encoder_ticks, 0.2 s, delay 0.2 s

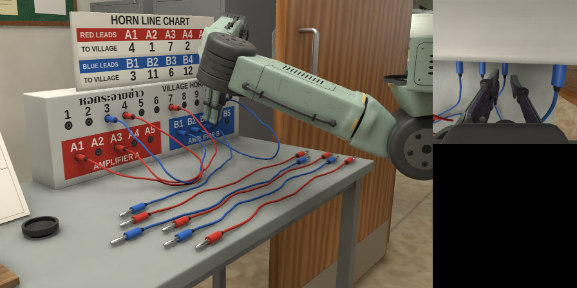R joints -28 110 82 85 -97 -92 -59, 809 -155 100, 25 1 -97, 2 -100 0, 22. Torso joints 547. Base. Camera 31 767 324, 62 -74 -25, -77 -64 -1
1724,3296,2984,3012,947,1002,1377,22,547,0,0,2048

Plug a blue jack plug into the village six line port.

1673,3359,2931,3016,882,937,1325,39,547,0,0,2048
